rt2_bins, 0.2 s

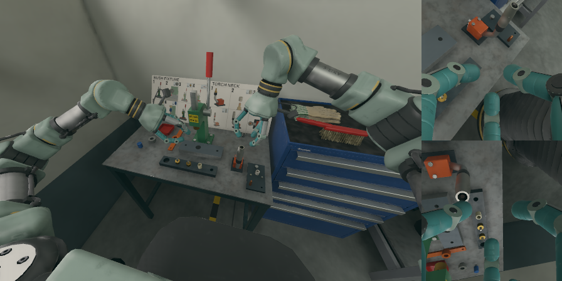R 491 -15 283, -15 16 -98, -81 55 21, 47, tips 0 -32 147, 27 16 146, -27 16 146. L 465 213 275, 27 -72 -64, -34 -69 64, 29, tips 0 22 147, 20 -11 147, -20 -11 147. Base. Head 14 42. Camera 107 22 596, 72 18 -67, 24 -97 0

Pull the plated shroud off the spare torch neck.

0 143 134 110 113 117 118 170 128 128 128 128 128 128 128 128 128 128 128 128 128 128 128 201 128 128 128 128 128 128 128 128 128 128 128 128 128 128
